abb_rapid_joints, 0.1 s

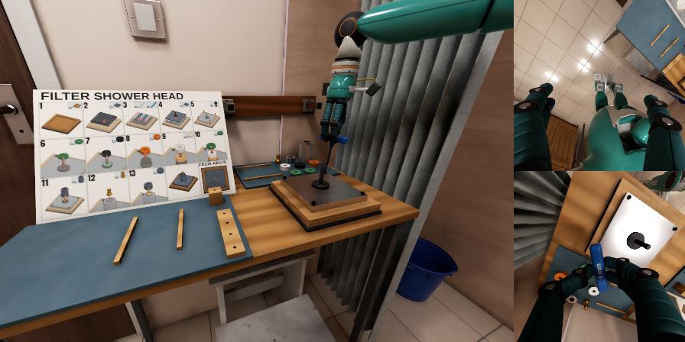R joints -25 91 36 96 95 -88 -88, 312 -592 151, 2 1 -100, 3 100 1, 10, tips 0 -14 145, 12 13 146, -12 15 146. L joints 122 78 -66 115 -53 101 -16, 342 184 389, 0 -7 -100, 4 -100 7, 126, tips 0 75 145, 12 -74 147, -12 -74 147. Torso joints 464. Base. Head -52 22. Camera 165 -73 250, 58 -73 -37, -78 -62 0
T_ROB_R: MoveAbsJ [-24.6,91.3,36.3,95.7,94.8,-88.4,-88.5], vmax, fine, tool0;
T_ROB_R: g_MoveTo 10.3;
T_ROB_R: Set_thumb [0.0,-13.6,145.0];
T_ROB_R: Set_index [11.5,12.6,146.2];
T_ROB_R: Set_middle [-11.5,15.1,146.0];
T_ROB_L: MoveAbsJ [122.0,78.4,-66.2,115.4,-52.6,101.4,-16.2], vmax, fine, tool0;
T_ROB_L: g_MoveTo 126.1;
T_ROB_L: Set_thumb [0.0,75.1,145.4];
T_ROB_L: Set_index [11.5,-74.0,146.6];
T_ROB_L: Set_middle [-11.5,-74.0,146.6];
Set_torso [464.0];
Set_base [0.0,0.0,0.0];
Set_head [-51.6,21.9];

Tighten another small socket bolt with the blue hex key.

T_ROB_R: MoveAbsJ [-24.6,91.3,36.2,95.7,94.8,-88.3,-88.5], vmax, fine, tool0;
T_ROB_R: g_MoveTo 0.0;
T_ROB_R: Set_thumb [0.0,5.7,136.1];
T_ROB_R: Set_index [11.5,-0.4,141.1];
T_ROB_R: Set_middle [-11.5,-3.8,138.0];
Set_base [0.1,0.0,0.0];
